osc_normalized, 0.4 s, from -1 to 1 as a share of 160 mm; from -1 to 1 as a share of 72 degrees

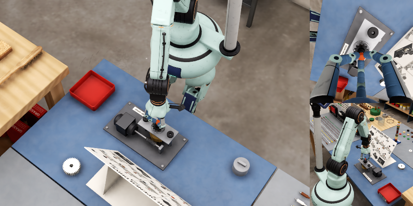R 346 161 142, 1 1 -100, 100 0 1, 11, tips 0 -13 145, 13 7 145, -12 6 145. Base. Camera 1095 720 1711, -43 -33 -84, -60 80 0

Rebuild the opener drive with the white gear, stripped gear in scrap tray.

[-0.003, 0.003, 0.027, 0.000, 0.000, 0.000, 0.76, 0.000, 0.000, 0.000, 0.000, 0.000, 0.000, 0.000, 0.000, 0.000, 0.000, 0.000, 0.000]
